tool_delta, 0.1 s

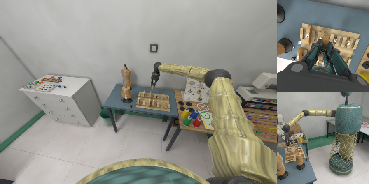R 173 615 871, -7 99 14, 96 11 -27, 15. Base. Head -10 40. Camera 824, 0 64 76, 100 0 0

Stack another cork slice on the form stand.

R484474459519516518485 B500500500
